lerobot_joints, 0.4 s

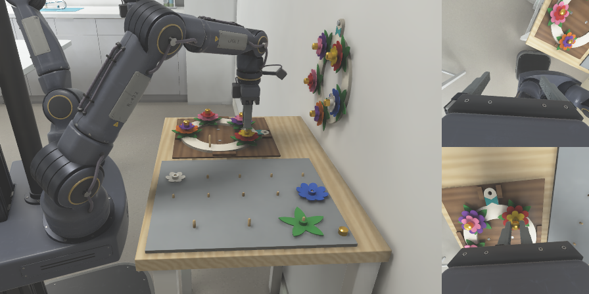R joints -27 42 -6 68 -15 78 45, 537 -50 73, 0 0 -100, -31 -95 0, 17. L joints -17 -11 -2 91 -20 104 10, 299 278 251, 0 0 -100, 0 -100 0, 110. Torso joints 401. Base. Camera 127 -875 473, 33 82 -47, 93 -37 1
{"right_j1.pos": -27.2, "right_j2.pos": 42.4, "right_j3.pos": -5.8, "right_j4.pos": 68.0, "right_j5.pos": -14.9, "right_j6.pos": 78.0, "right_j7.pos": 45.0, "right_grip.pos": 15, "left_j1.pos": -16.7, "left_j2.pos": -10.7, "left_j3.pos": -2.0, "left_j4.pos": 90.6, "left_j5.pos": -20.4, "left_j6.pos": 104.5, "left_j7.pos": 10.4, "left_grip.pos": 100, "t1.pos": 400.6, "forward.pos": 0.0, "left.pos": 0.0, "turn_left.pos": 0.0}

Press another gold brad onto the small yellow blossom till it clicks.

{"right_j1.pos": -27.1, "right_j2.pos": 42.4, "right_j3.pos": -5.8, "right_j4.pos": 68.2, "right_j5.pos": -14.9, "right_j6.pos": 77.7, "right_j7.pos": 45.0, "right_grip.pos": 0, "left_j1.pos": -16.7, "left_j2.pos": -10.6, "left_j3.pos": -2.0, "left_j4.pos": 90.6, "left_j5.pos": -20.4, "left_j6.pos": 104.5, "left_j7.pos": 10.4, "left_grip.pos": 100, "t1.pos": 400.6, "forward.pos": 0.0, "left.pos": 0.0, "turn_left.pos": 0.0}
